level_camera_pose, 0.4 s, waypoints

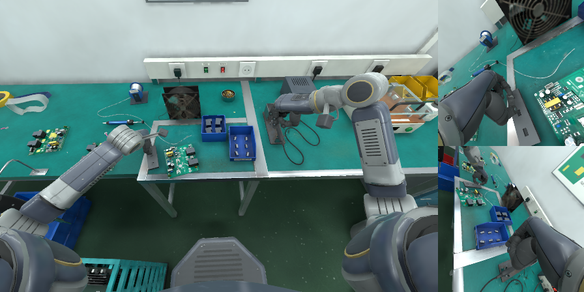R 185 412 378, -11 99 8, -78 -14 61, 0, tips 21 44 80, 17 46 124, 6 43 74, -10 40 66, -22 39 60. L -287 588 404, 0 100 0, 33 0 -94, 0, tips 18 -36 106, 19 -55 108, 6 -44 65, -10 -41 58, -22 -41 53. Base. Head -2 54. Camera 605, 0 81 58, 100 0 0
R546603344489599508422486561000t500500500i500500500m500500500r500500500l500500500 L428647351500600500533500406000t500500500i500500500m500500500r500500500l500500500 B500500500 E500500

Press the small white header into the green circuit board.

R546603344489599508421487560000i499502500r500500501l500500501 L428643351500600499532499405000t501497498i501504498m500499500r500498499 B501500500
